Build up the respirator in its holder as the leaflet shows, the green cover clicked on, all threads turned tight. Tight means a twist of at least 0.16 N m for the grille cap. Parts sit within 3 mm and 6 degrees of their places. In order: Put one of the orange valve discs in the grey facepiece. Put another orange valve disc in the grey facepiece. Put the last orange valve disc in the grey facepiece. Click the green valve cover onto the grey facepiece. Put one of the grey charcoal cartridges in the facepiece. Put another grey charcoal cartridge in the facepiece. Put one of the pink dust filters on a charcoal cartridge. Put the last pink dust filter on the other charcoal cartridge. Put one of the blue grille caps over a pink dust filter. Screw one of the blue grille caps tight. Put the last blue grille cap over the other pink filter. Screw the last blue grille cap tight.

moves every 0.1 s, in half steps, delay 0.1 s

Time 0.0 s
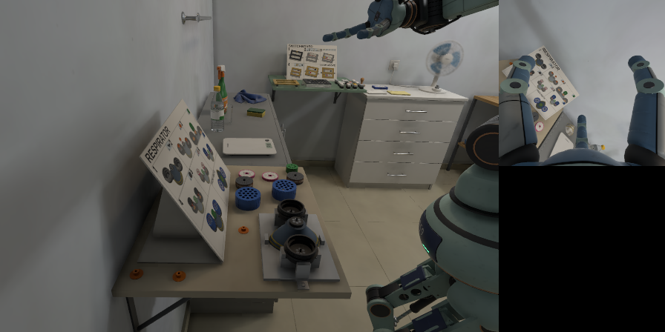C527 R556499440405507469469460586142t500418647i571541647m429541647e664472391

hold
B504502500
B515508500
B529516500
B540522500
B546525499
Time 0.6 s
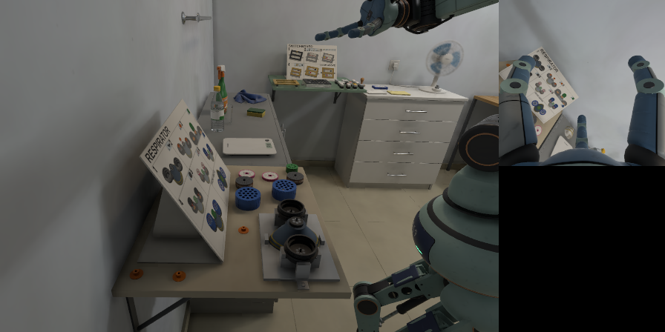C527 R544499437405507469469460586142t500418647i571541647m429541647e652472387

B546525499
B540522500
B530516500
B516508500
hold
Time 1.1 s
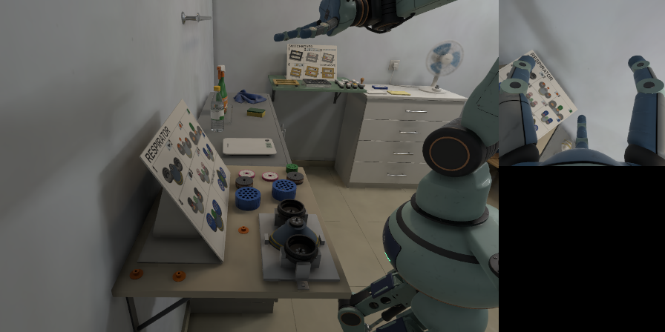C527 R522499431405508470469460586142t500418647i571541647m429541647e633472382

hold
hold
hold
hold
hold
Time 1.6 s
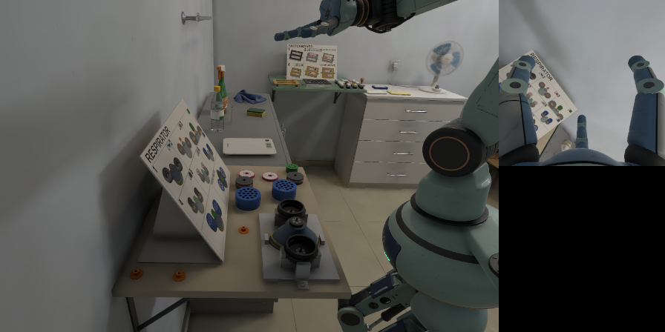C527 R523499431405507470469460586142t500418647i571541647m429541647e632472382

hold
hold
hold
R493520496498496492500t500505500i495497500m505497500
R483540492497492482500t500512500i490494500m510494500
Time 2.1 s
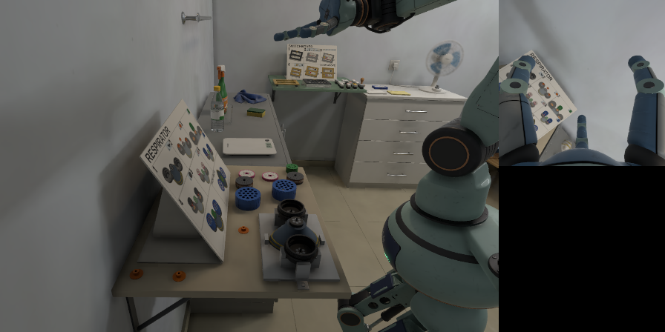C527 R523499431405508469469461586142t500418647i571541647m429541647e632472382

R476558488497488474500t500511500i490494500m510494500
R475572484498486468500t500509499i491495499m509495499
R477578483497486466500t500506500i491495500m509495500
R480580480499486465500t500505500i490495500m510495500
R482580480503484464500t500506500i490494500m510494500
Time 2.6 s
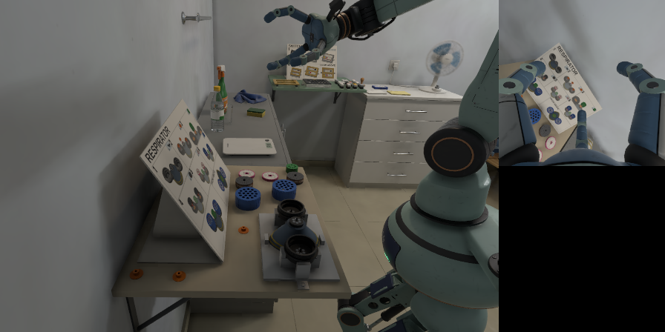C527 R517518426415532458450474582113t500434647i555532647m445532647e628470392

R484582479505484464500t500507500i490494500m510494500
R487582481506484466500t500508500i490494500m510494500
R489582480506484467500t500508500i490494500m510494500
R491582482510486466500t500508500i490494500m510494500
R493582481512486468500t500509500i490494500m510494500
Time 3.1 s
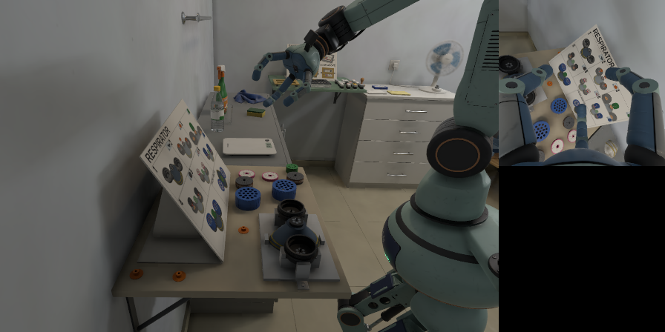C527 R514542421437558449432490573083t500445647i540523647m460523647e618469404

R494580483515484469500t500509500i489494500m511494500
R494582483517482469500t500511500i489494500m511494500
R494582483517482471500t500512500i489494500m511494500
R492580486520484472500t500512500i489494500m511494500
R492578486523482476500t500512500i489493500m511493500
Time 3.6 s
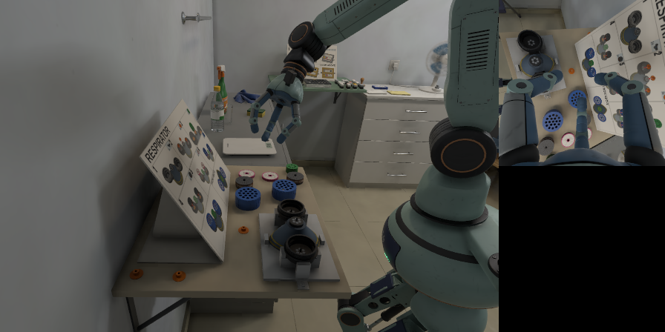C527 R513565416465580452420502560048t500461647i525514647m475514647e604471412

R490578484524480479500t500513500i495497500m505497500
R488578485524480481500t500513500i495497500m505497500
R485576483527480483500t500513500i496498500m504498500
R483574482527478485500t500503498i492496497m508496497
R480572478526478489500t500511494i482489490m518489490
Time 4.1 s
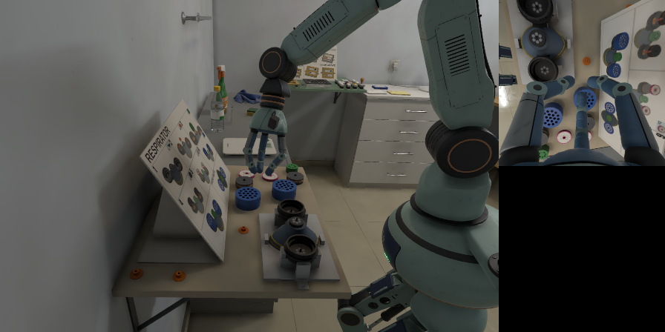C527 R511587412490594468411506544021t500480647i515509647m485509647e588476415

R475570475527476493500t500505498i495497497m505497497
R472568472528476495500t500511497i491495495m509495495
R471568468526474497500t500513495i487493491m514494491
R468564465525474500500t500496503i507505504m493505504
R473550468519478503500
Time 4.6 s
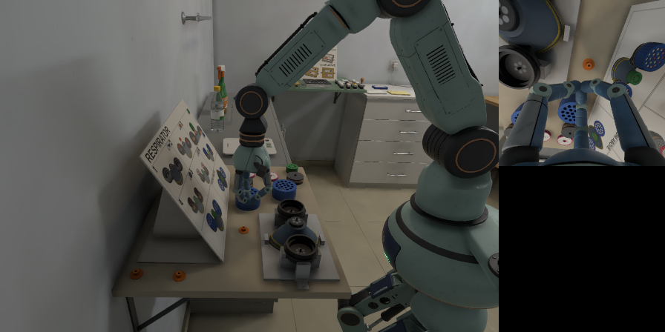C527 R504607406501600492403503523000t500491642i506502642m494502642e570486411

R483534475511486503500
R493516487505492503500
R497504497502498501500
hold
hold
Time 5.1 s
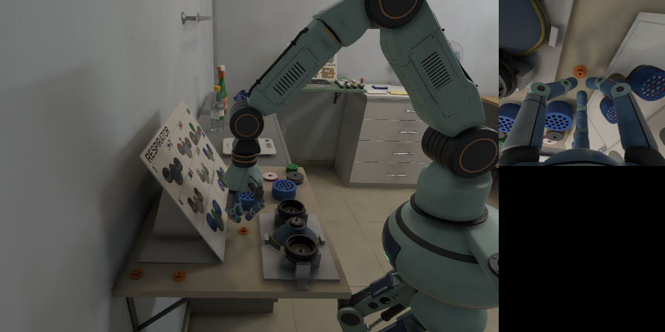C527 R500613402500600500401500514016t500484646i513508646m486508646e564491407

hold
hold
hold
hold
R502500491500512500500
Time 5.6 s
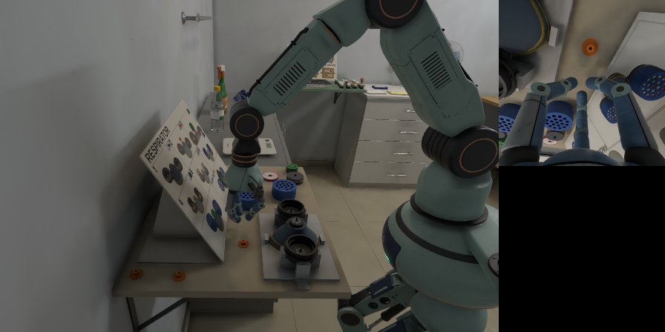C527 R500613402500600500401500514016t500484646i514508646m486508646e564490407

R503500481500526500500
R504498476500532500500
R505498478500532500500
R503498481498532500500
R503498481498532500500
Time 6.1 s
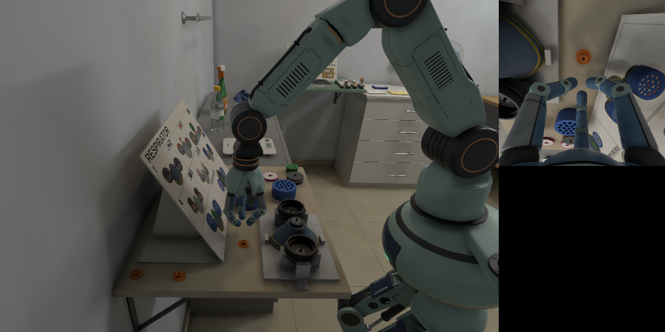C527 R501613397500600500408500538016t500484646i514508646m486508646e564490405

R503498479500532498500
R503498479500532498500
R503500479500530500500
R503500481500526500500
R503500487498516500500
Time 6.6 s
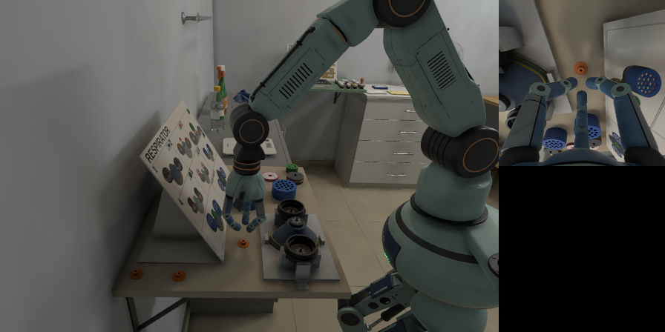C527 R502612391500600500423500564016t500484646i514508646m486508646e564490402

hold
hold
hold
hold
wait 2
R498508492
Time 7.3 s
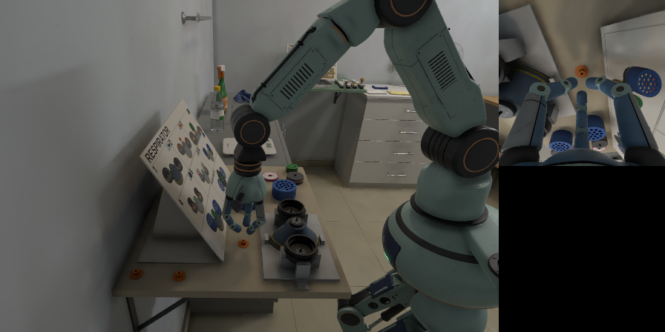C527 R502612390500600500426500567016t500484646i514508646m486508646e565490402

R497518486
R498524490
R499528496
R500530500
R500530500
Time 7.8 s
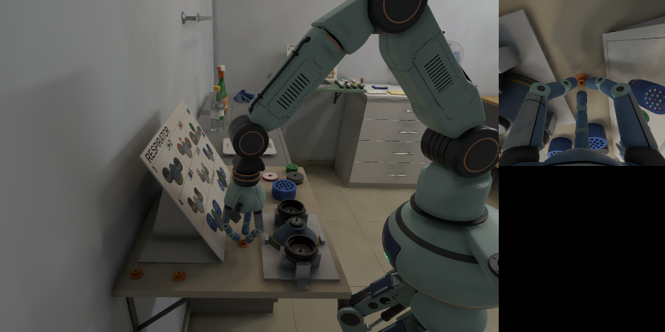C527 R502618388500600500426500567016t500484646i514508646m486508646e562492401

R500522500
R500514500
Rm499501501
Rt500505500i496498500m502499501
hold
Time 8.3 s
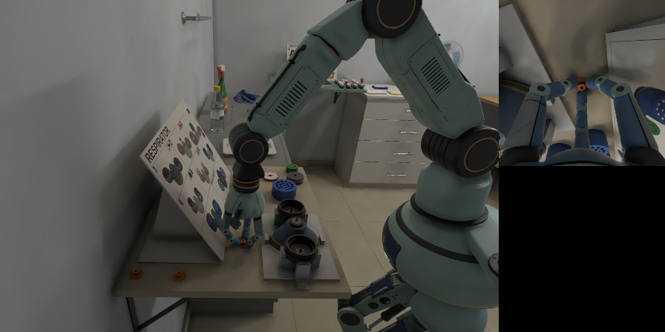C527 R502621388500600500426500567015t500484646i514508646m488507645e559495400

Ri496498500
Rt500501500i499499499m498501501
Rt500504498i495497497m503499499
Ri493496496m504498498
R500508500
Rt500504498
hold
R500508500502500500500
hold
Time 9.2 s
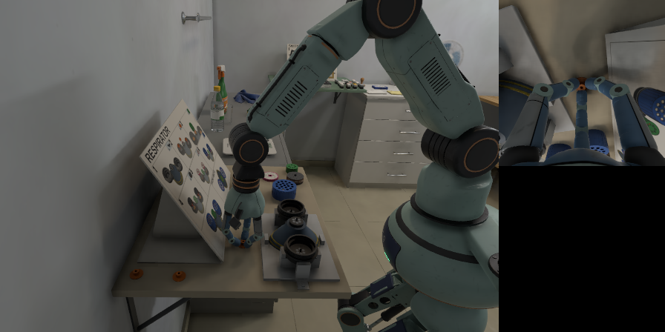C527 R502621388500600500426500567010t500487646i512507647m489506645e559495400

hold
R502498500
R502486500
R504466499i494496497
R511450495
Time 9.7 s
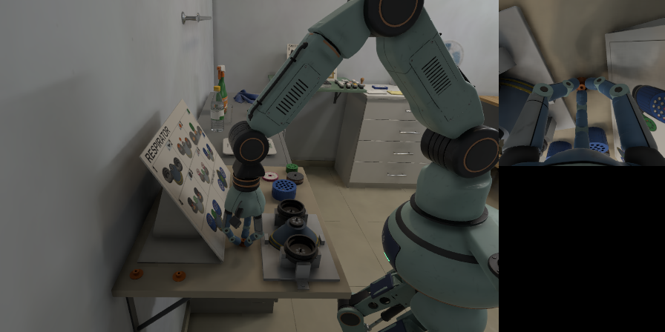C527 R502619388500600500426500567010t500487646i512508647m489506645e560494400

R531438486
R555436473
R578448465
R591466460
R587482461
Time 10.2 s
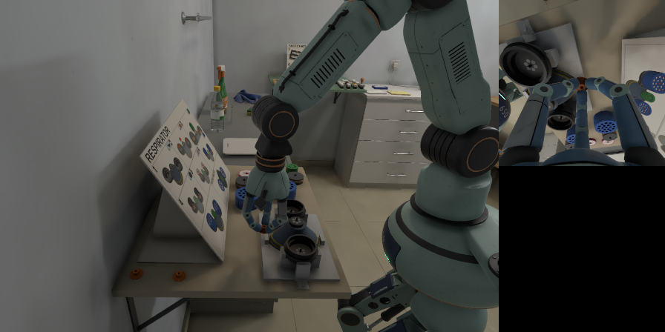C527 R516604382499600501426499567010t500487646i512507647m490506645e575483400

R574490466
R555496473
R537498482
R518500491
hold
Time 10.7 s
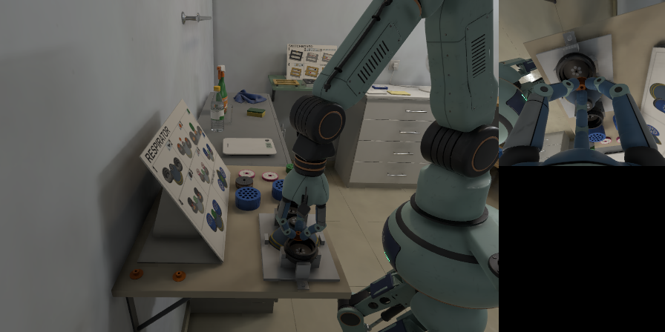C527 R532602375499600501426499567010t500487646i512507647m490506645e586477400

hold
hold
hold
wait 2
R506512490
R510526483
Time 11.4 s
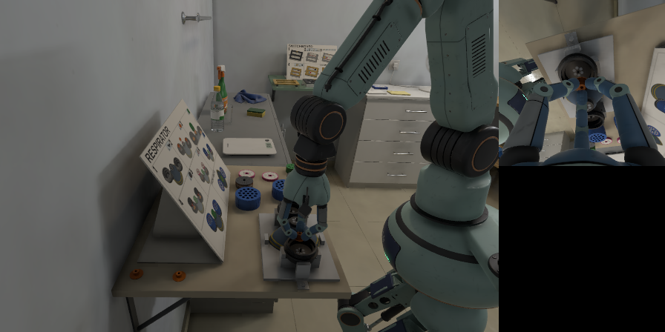C527 R532602374500600501426499567010t500487646i512507647m490506645e587477400

R507528488
R503522495
R500512500
hold
hold
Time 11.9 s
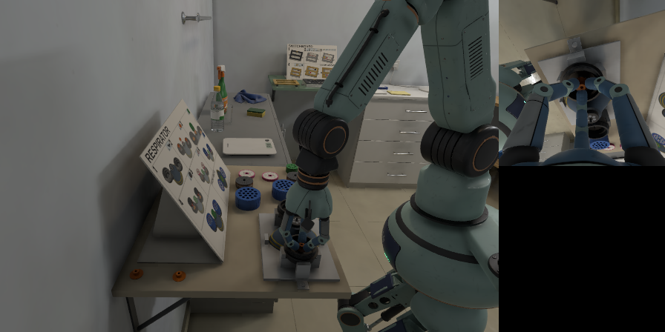C527 R533608372500600501426499567010t500487646i512507647m490506645e583478397

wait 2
Rm502499499
Rt500500499i498498498m499500500
Rt500497500i502501499m496502501
Rt500495500i503502499m495503501
Ri504502500m496503501
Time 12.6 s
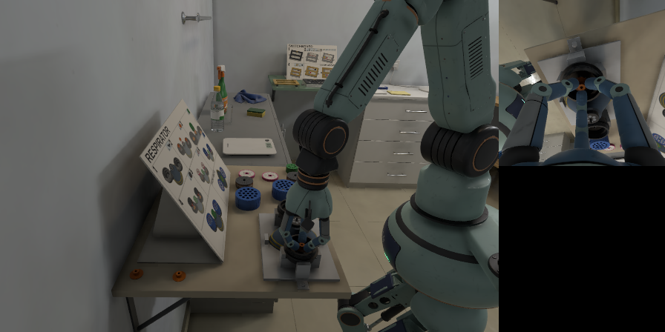C527 R533608372500600501426499567013t500485646i513507646m487507646e583478397

Ri502501501
hold
R500500500m498501501
hold
Rm498501501
Rm498501501
Rm497501501
hold
R500492500
R500478500
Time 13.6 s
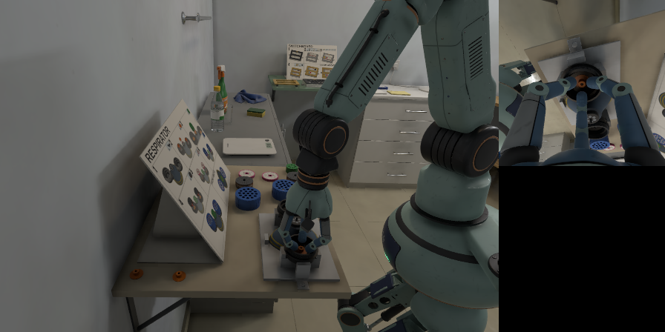C527 R533608372500600501426499567019t500482646i515509647m485509646e583478397

R490468492t500502499i497498498m503499499
R467468477500496500500t500504498i494497497m507496497
R443480463504492499500t500501500i498499499m503499499
R425496451506490499500t500502499i496498499m504498498
R418506445504490499500t500502500
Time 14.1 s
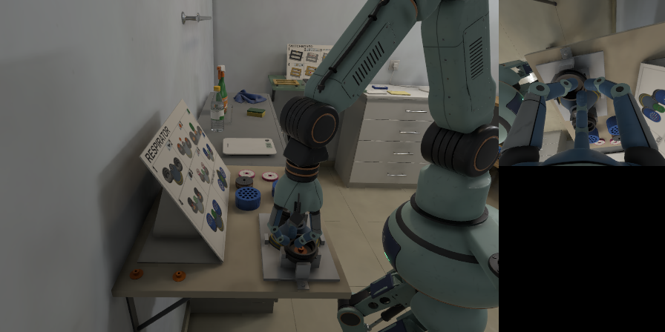C527 R524601366500600502423499564013t500484645i511507645m488507645e582479396

R415510443504488499500
R414512446506488500500t500499501i502501501m499501501
R412514448506486500500i505503502m497502502
R409516459506486500500t500498501
R405518475504488501500t500499501
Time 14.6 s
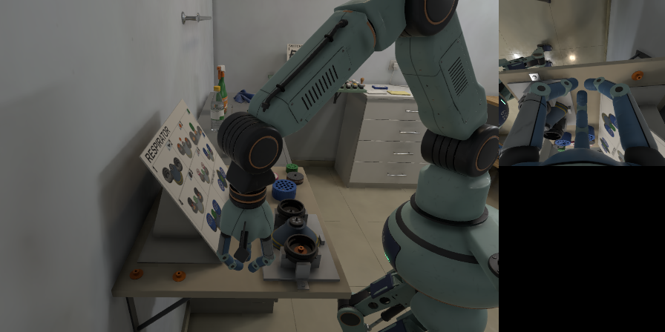C527 R500604352502600508416497554013t500485646i512507646m488507645e565493384

R401520492504488501500
R404522512507488502500
R414522526505488503500
R430520534502490501500
R446516532502494501500
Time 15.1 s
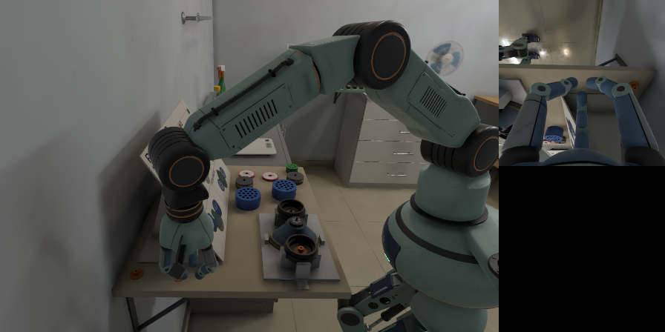C527 R474610355501599513410495544016t500484647i514508646m486508646e547516379

R463512524502496501500
R479506514
hold
R499500502500500502500
hold
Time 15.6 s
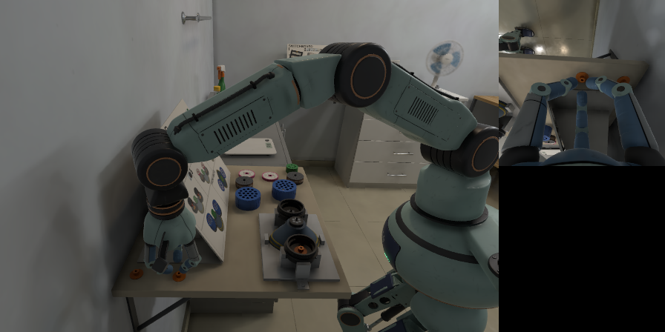C527 R468612359500599514409494542016t500484647i514508646m486508646e544521380

hold
hold
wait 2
R500514508
R498532515
R498542517
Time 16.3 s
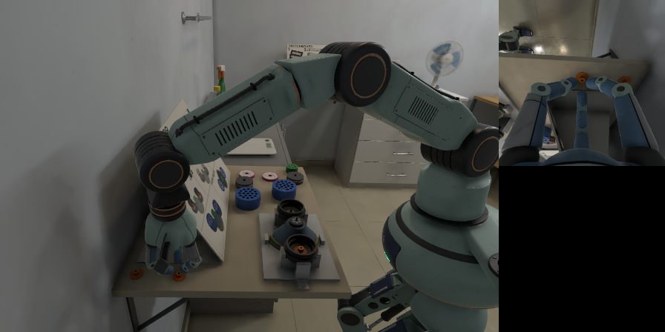C527 R468615360500599514410494542016t500484647i514508646m486508646e544521381

R499542513
R500532508
R499518502
R500510502
hold
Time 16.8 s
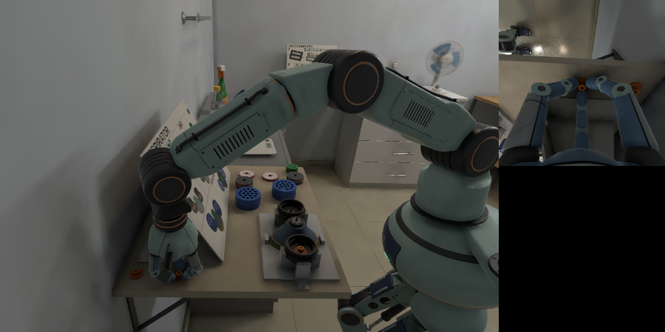C527 R468621362500599514409494542015t500485646i514508646m486508646e542524381

Rt500503501i497498501m503498501
hold
Rt500504500i497497500m504498500
Rt500501500i499499500m502499499
Rt500504498i495497497m506496496
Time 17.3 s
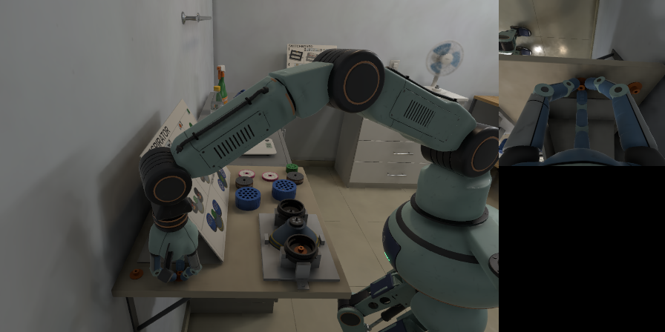C527 R468621362500599514409494542011t500487647i512507647m488507647e542523382

hold
hold
Ri495496497
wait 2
R499502502
R499496502
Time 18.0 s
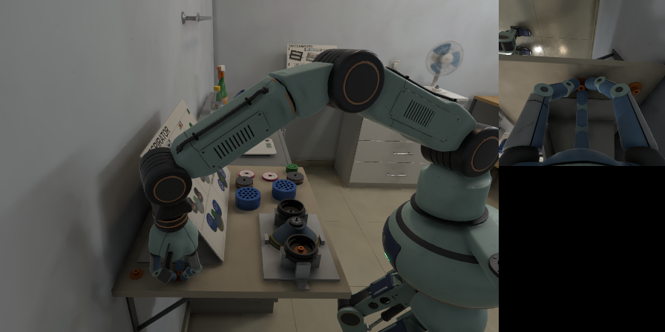C527 R468621362500599514409494542011t500487646i512508646m489507646e542523382

R498488500
R500482500
R502486500
hold
hold
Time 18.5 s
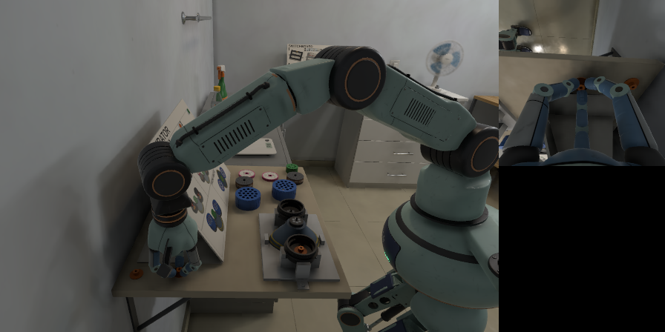C527 R468618362500599514409494542010t500487646i512507646m489506646e543522382

hold
hold
R499484494
R501468487
R504450476498500500500
R512440468
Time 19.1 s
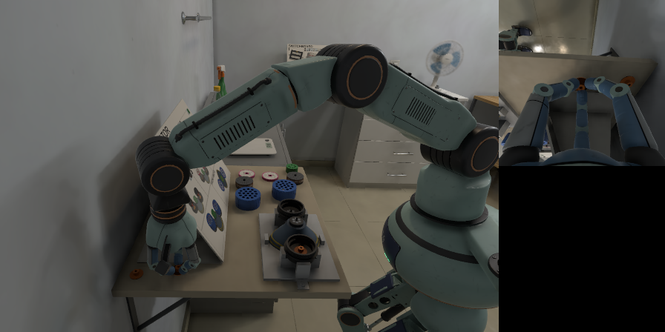C527 R468614360500599514409494542010t500487646i512507646m489506646e545520381

R542444464498500499500
R574460468496500499500
R592476489496500499500
R597490514496500499500
R591496541496500499500
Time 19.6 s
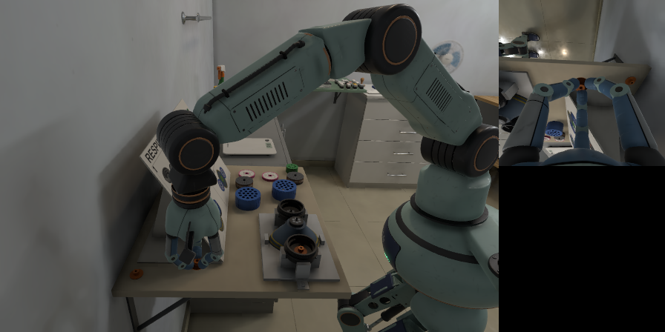C527 R482603353499599511409495542010t500487646i512507646m489506646e554505381

R582496562495500497500
R571496577495500497500
R563498583496500499500
R561500585496500499500
R560498588496500499500
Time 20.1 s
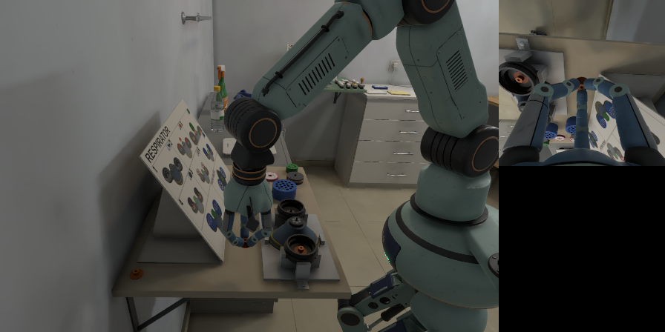C527 R504602370499600507409496542008t500488646i511506645m490506646e569487393

R558498588496500499500
R558498588
R557498586498500499500
R557498586
R552498575500500498500t500504498i497498499m503497499
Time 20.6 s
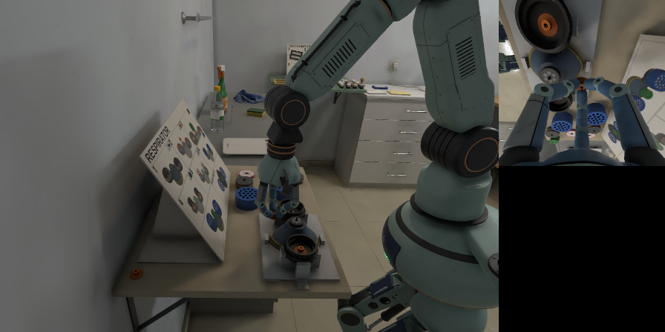C527 R521601394499600502409498542008t500488646i511506645m490506646e583478405

R543500563500502498500
R531500548500500498500
R520500530
R510500514
hold
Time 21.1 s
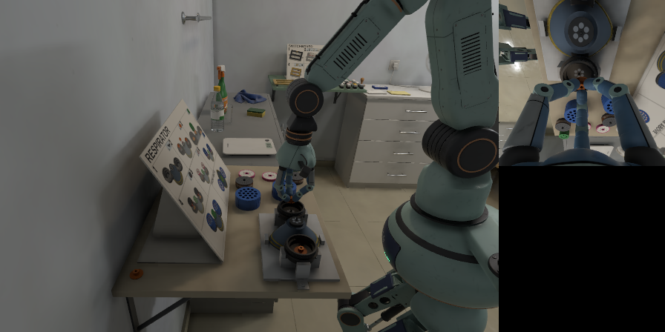C527 R531601409500600500409500542008t500488646i511506646m490506646e591475410

hold
hold
hold
hold
hold
R501516496m504496497
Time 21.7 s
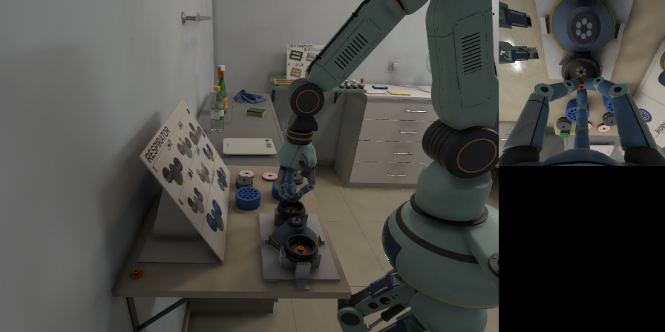C527 R532601409500600500409500542008t500488646i511506646m490506646e591475410

R504530491
R502530493
R501522498
R500512500
R500504500
